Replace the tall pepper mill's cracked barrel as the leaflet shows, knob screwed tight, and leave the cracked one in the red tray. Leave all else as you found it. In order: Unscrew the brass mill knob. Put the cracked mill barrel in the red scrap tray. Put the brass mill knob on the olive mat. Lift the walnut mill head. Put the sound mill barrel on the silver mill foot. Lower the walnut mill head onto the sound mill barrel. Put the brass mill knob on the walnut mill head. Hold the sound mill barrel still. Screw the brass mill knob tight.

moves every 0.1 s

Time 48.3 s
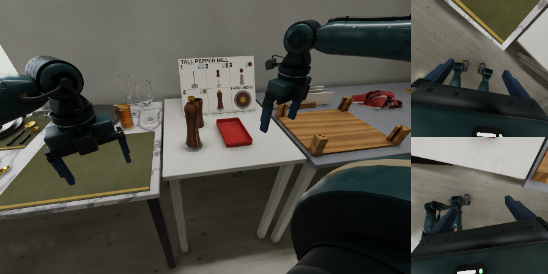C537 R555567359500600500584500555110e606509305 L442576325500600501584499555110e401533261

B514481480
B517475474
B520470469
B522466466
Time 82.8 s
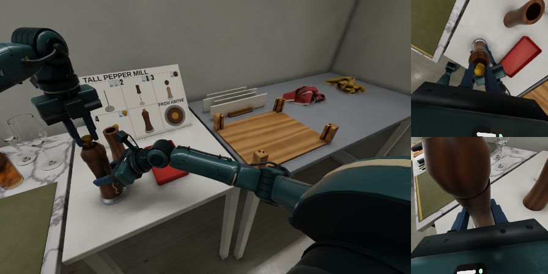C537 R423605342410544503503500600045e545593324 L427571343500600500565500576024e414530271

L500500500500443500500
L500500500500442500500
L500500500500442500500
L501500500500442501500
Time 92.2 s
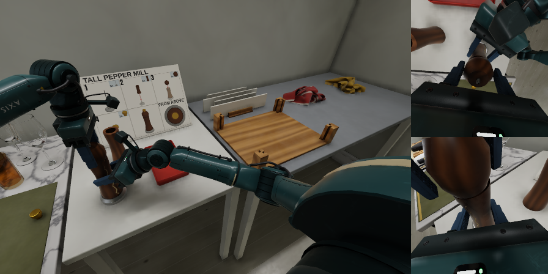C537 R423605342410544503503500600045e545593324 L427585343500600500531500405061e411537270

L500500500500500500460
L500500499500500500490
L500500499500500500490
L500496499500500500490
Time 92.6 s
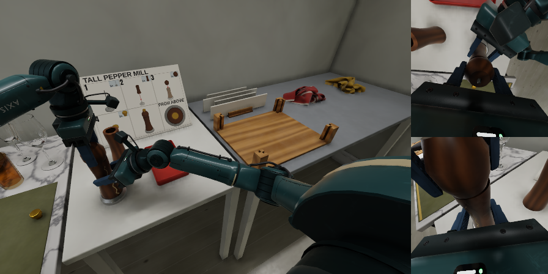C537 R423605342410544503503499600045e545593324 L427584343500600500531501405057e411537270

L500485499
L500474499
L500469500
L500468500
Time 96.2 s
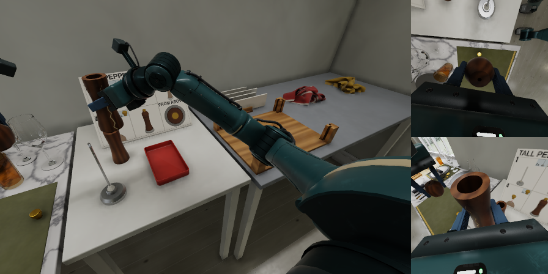C537 R434554361414544528531500595045e542571337 L390560330500600500531500405057e398525258

R528517544500519500500
R529522543500519500500
R529526542500519500500
R529531540500519500500
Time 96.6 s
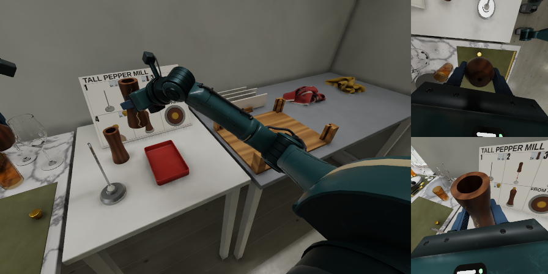C537 R446564379425544550556501583045e550575336 L390560330500600500531500405057e398525258

R528535537501519500500
R526541533501518500500
R523545528500517500500e509517489
R518550522500513500500
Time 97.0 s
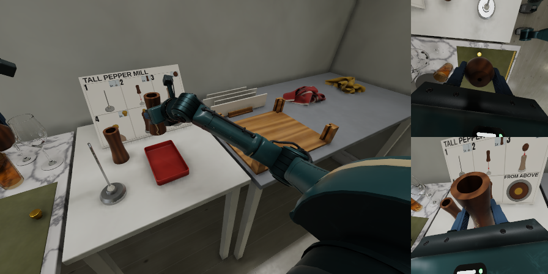C537 R457581392440543567575500567045e555583331 L390560330500600500531500405057e398525258

R513550515500509500500
R508544508
R504532503
R501518500
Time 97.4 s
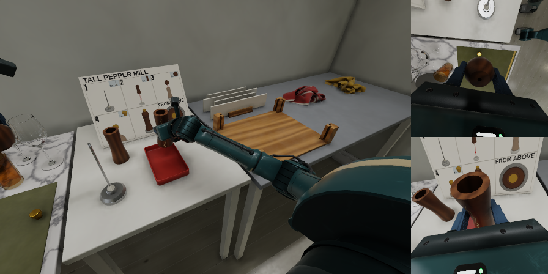C537 R459597395444543570578501562045e557589326 L390560330500600500531500405057e398525258

R500506499
hold
R500499500500500499500
R500499500
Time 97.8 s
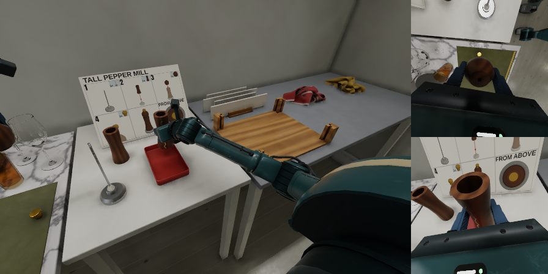C537 R459598395444544570578500562045e557590326 L390560330500600500531500405057e398525258

hold
R500500498
R501503491
R502508482
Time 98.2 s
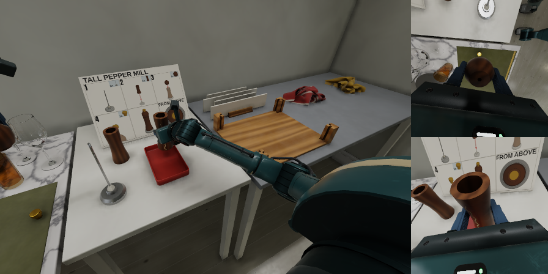C537 R460599393444544570578500562045e558590325 L390560330500600500531500405057e398525258

R502511477
R502514477
R501515483
R501516490
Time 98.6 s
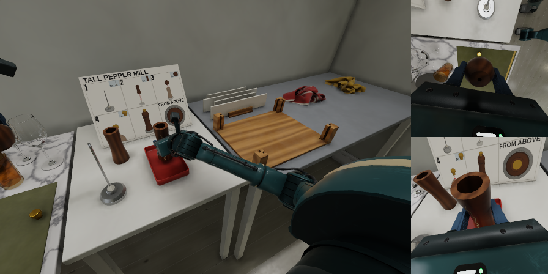C537 R460605385444544570578500562045e560595321 L390560330500600500531500405057e398525258

R500514496
R500512499
R500507499
hold
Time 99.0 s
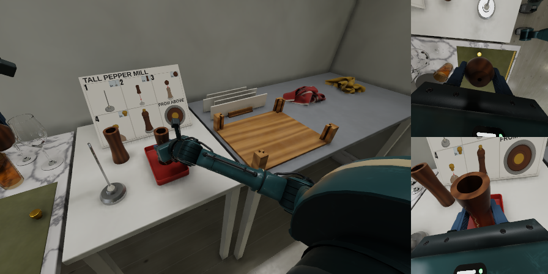C537 R460609384444544570578500562045e561597319 L390560330500600500531500405057e398525258

R500501500
hold
R500501500500500500533
hold
hold
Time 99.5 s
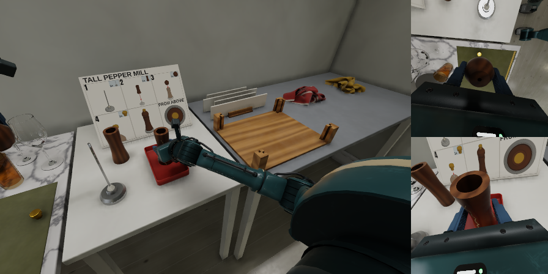C537 R460609384444544570578500562059e561597318 L390560330500600500531500405057e398525258

hold
hold
hold
R501499499
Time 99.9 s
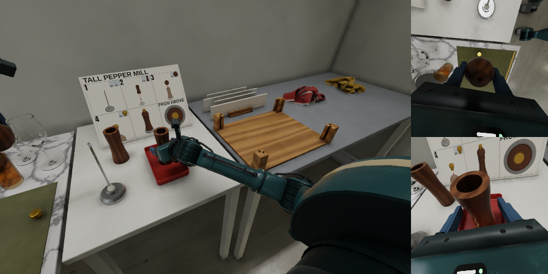C537 R460609384444544570578500562078e561597318 L390560330500600500531500405057e398525258

R507497492
R514494483
R518492477e523498494
R519490477
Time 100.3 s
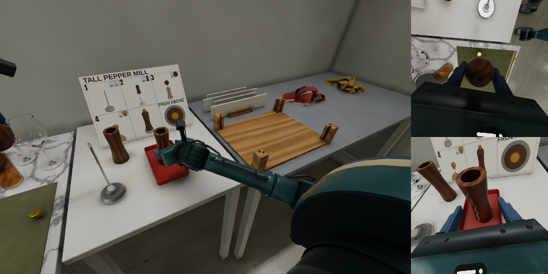C537 R465607378444544570578500562078e567597317 L390560330500600500531500405057e398525258

R515485483500499500500
R510478491500498500500
R502467500500497500500
R494458506500496500500
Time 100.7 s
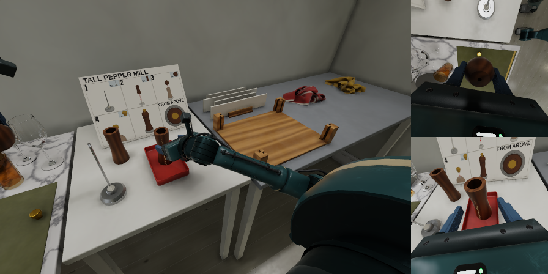C537 R469596374442544568576500565078e572593318 L390560330500600500531500405057e398525258

R483457508500495500500
R474463508500495500500
R464474505500495500500
R457485501500495500500
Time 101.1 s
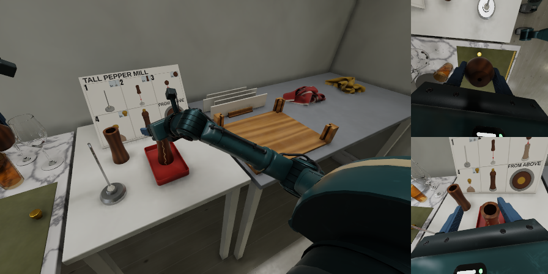C537 R457582377437544564571500570078e562588326 L390560330500600500531500405057e398525258

R453500496500495500500e461499507
R453510494500496500500
R456518493500496500500
R459521493500496500500
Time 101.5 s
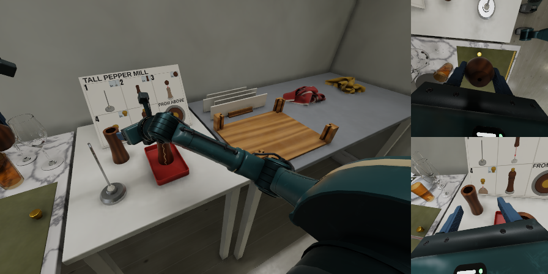C537 R440585375434544560567500574078e546589328 L390560330500600500531500405057e398525258

R466521495
R474518498500499500500
R486510500
R495504501
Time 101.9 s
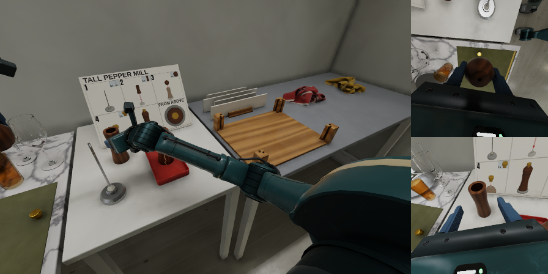C537 R429592374432544559565500576078e536590325 L390560330500600500531500405057e398525258

hold
hold
hold
R493502506500500500486
R485504512
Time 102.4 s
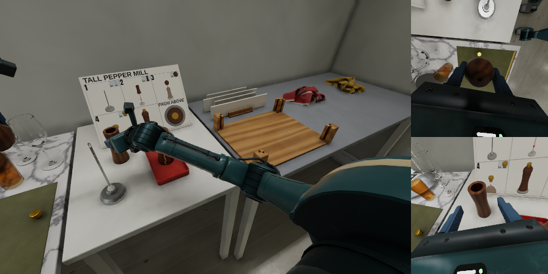C537 R428593375432544559566500576076e535590325 L390560330500600500531500405057e398525258

R480506516
R481510516
R482514515
R483518513
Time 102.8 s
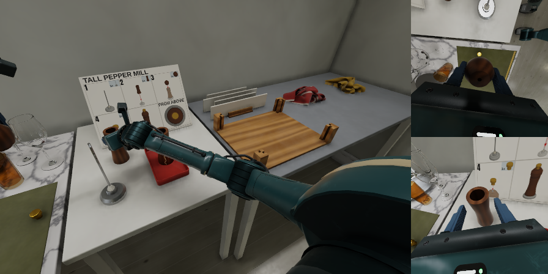C537 R421596381432544559565500576064e527588325 L390560330500600500531500405057e398525258

R486521511
R489524509
R493525506
R495522504
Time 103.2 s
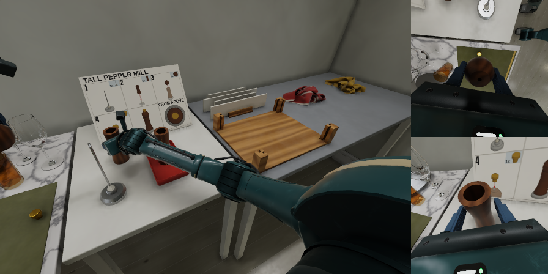C537 R415605385432544559565500576064e521587323 L390560330500600500531500405057e398525258

R498514502
hold
hold
hold
R500500500500500500460
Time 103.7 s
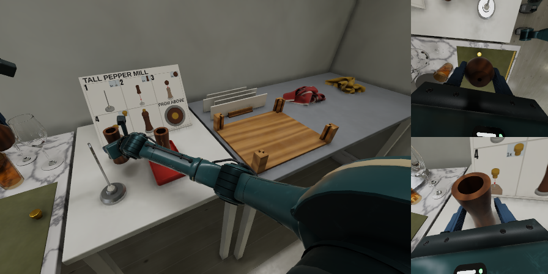C537 R414610386432544559565500576064e520588322 L390560330500600500531500405057e398525258

R500500500500500500460
R500500500500500500460
R500500500500500500460
R500500500500500500460
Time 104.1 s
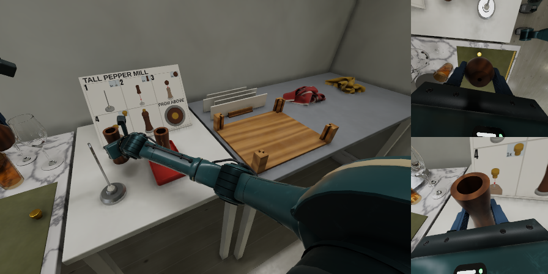C537 R414610386432544559565500576046e520588322 L390560330500600500531500405057e398525258

R500500500500500500490
R500494500500500500490
R500483500500500500490
R500468500e504489510
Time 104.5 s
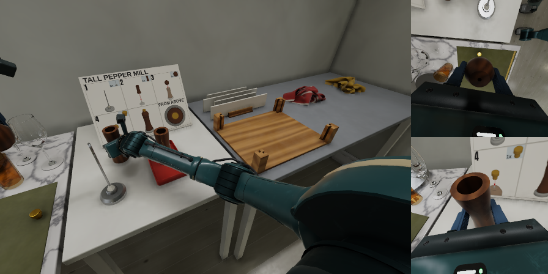C537 R414608386432544559565500576045e520587323 L390560330500600500531500405057e398525258

R501456499
R501449498500499500500
R501446497500497501500
R501446494500495501500
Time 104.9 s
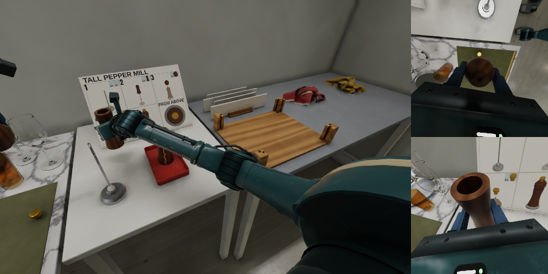C537 R414587385431544558564500577045e521580328 L390560330500600500531500405057e398525258

R502447491500494500500
R503448485500493500500
R505451480500491500500e508480513
R507455473500489500500
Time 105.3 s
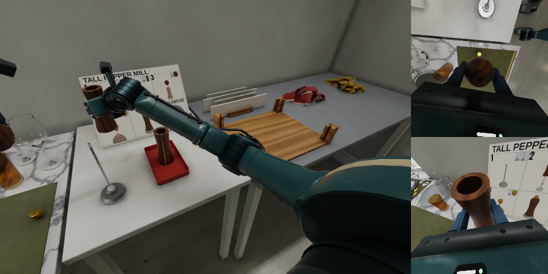C537 R416568380426544551557500582045e523572333 L390560330500600500531500405057e398525258

R508460466500487500500
R508466458500486500500
R508473453500486500500
R508481450500486500500
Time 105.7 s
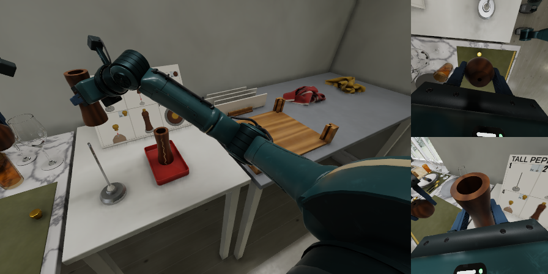C537 R420551362417544535539500592045e528568336 L390560330500600500531500405057e398525258

R509489449500486500500
R508498455500488500500
R505507468499492501500
R502510482499495500500
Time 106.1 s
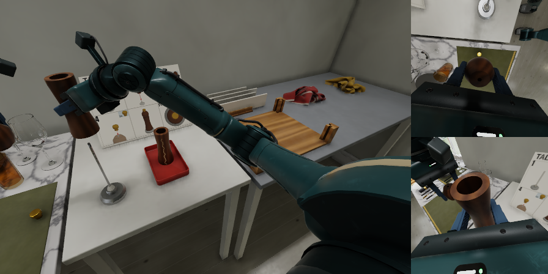C537 R423549346413544522524499597045e531571336 L390560330500600500531500405057e398525258

R501506493
hold
R500500500
hold
R500506500
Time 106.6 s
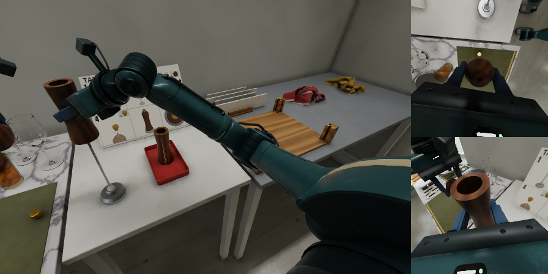C537 R423551343412544519521500598045e532572336 L390560330500600500531500405057e398525258

R500517500
R500530500
R500539500
R500543500
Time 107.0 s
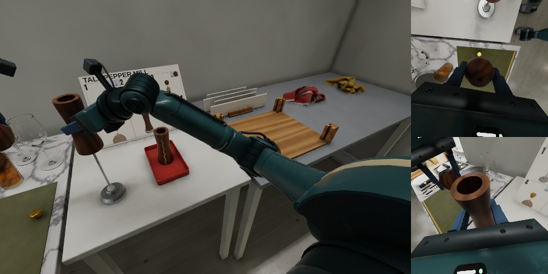C537 R423560343412544519522500598045e535578333 L390560330500600500531500405057e398525258

R500543500
R500544500e513518490
R500544500
R500543501
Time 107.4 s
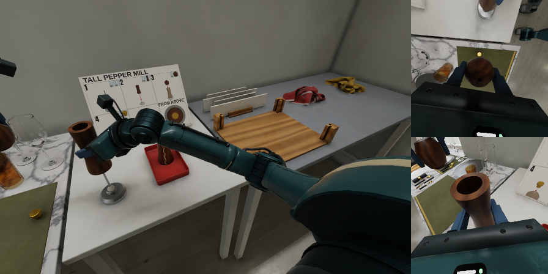C537 R423578343412544519522500598045e540586329 L390560330500600500531500405057e398525258

R500545500
R501540500
R501534500
R500522500
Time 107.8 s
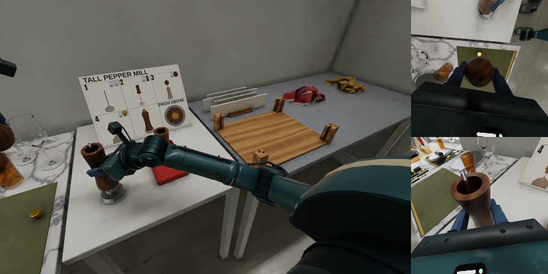C537 R423597343412544519521500598045e544593324 L390560330500600500531500405057e398525258

R500510500
hold
hold
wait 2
R501500499
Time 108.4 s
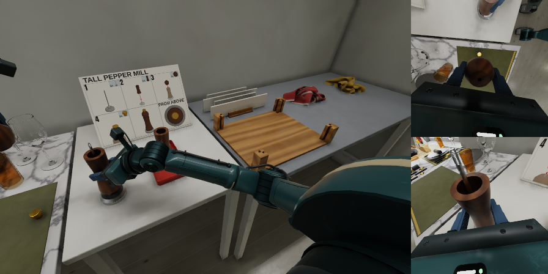C537 R423600343412544519522500598045e544594323 L390560330500600500531500405057e398525258

R502502498
R502504498
R501504498
R501505499
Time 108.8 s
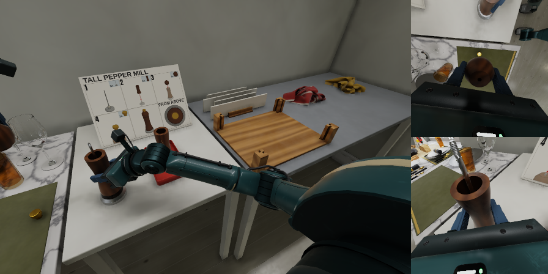C537 R423601342412544519522500598045e545594323 L390560330500600500531500405057e398525258

R501505499
R501506500
R500506500
R500505500
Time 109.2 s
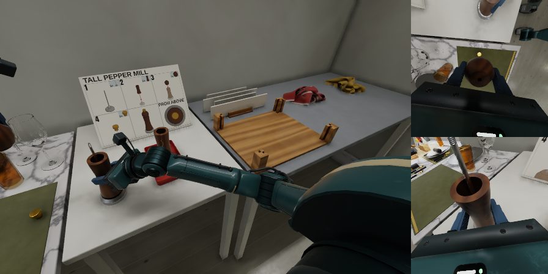C537 R424603342412544519522500598045e545595322 L390560330500600500531500405057e398525258

R500504500
R500504500
R500503500
hold
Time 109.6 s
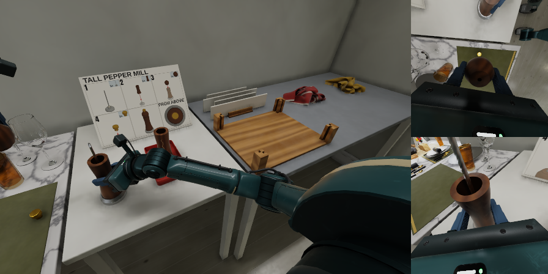C537 R424604342412543519522500598045e545596322 L390560330500600500531500405057e398525258

hold
R500500500500500500500
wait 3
R500500500500500500513 L509498503500502500500
L520496507500504500500
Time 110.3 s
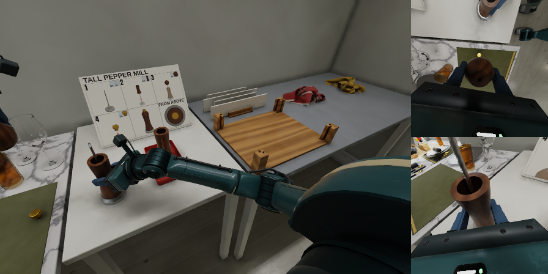C537 R424604342412543519522500598046e545596322 L391560330500600500530500405057e399525258

L535494512500505500500
L544492515500505500500
L550492517500506500500
L551492517500506500500
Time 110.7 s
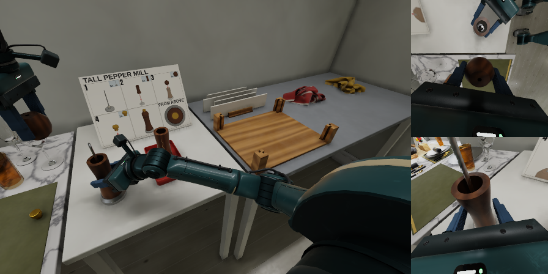C537 R423604342412543519522500598058e545596322 L411557337500600500522500402057e406523264

L550494517500505500500
L548496516501505500500
L539500513501505500500
L526503508500505499500
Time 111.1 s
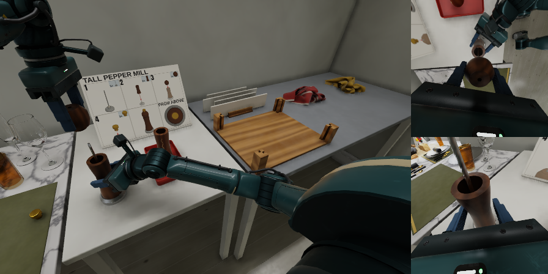C537 R421603340412543518521500598058e543594321 L426555341499600500516500401057e415520269

L512504504
L504502502
hold
hold
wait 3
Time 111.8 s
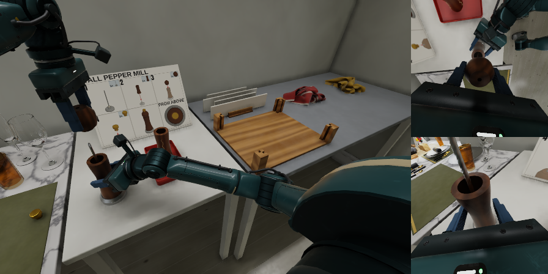C537 R423604342412543519522500598058e545596322 L431557343500600500513500401057e420522272

L496509500
L492518499
L491524499
L493522500
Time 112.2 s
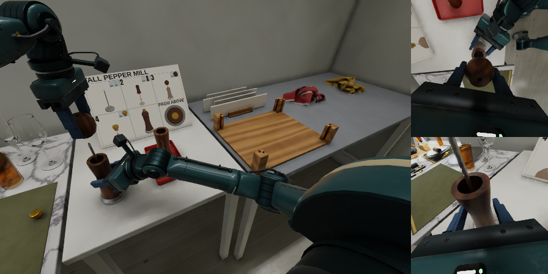C537 R423604342412543519522500598058e545596321 L428563343500600500513500401057e417526271

L497517500
L499511500
L500507500
L500506500
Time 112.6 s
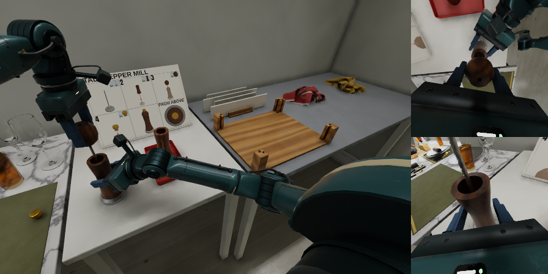C537 R423604342412543519522500598058e545596322 L427568343500600500513500401057e415529271

hold
hold
hold
L500508500
